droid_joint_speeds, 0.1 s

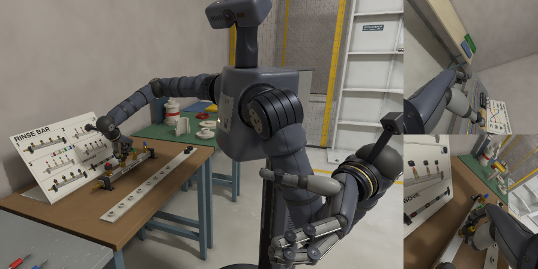R joints 85 51 -106 91 -106 106 -19, 490 -393 90, 1 -2 -100, -49 -87 1, 23, tips 14 25 124, 24 63 125, 7 63 126, -9 41 57, -21 40 52. L joints -16 10 104 143 88 -85 85, 221 495 363, 95 -30 5, -29 -90 33, 96, tips 15 12 123, 21 -106 124, 4 -106 125, -13 -107 122, -28 -104 102. Torso joints 733. Base. Camera 385 766 575, -22 -92 -33, -97 25 -3

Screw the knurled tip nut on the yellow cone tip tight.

[0.04, -0.21, -0.10, -0.91, 1.16, 0.03, 1.22, 0.93, 0.000, 0.000, 0.000, 0.000, 0.000, 0.000, 0.000, 0.000, 0.000, 0.000, 0.000, 0.000, 0.000, 0.000, 0.000, 0.00, -0.02, 0.01, 0.00, 0.01, 0.00, -0.02, 0.00, 0.000, 0.000, 0.000, 0.000, 0.000, 0.000, 0.000, 0.000, 0.000, 0.000, 0.000, 0.000, 0.000, 0.000, 0.000, 0.005, 0.000, 0.000, 0.00]
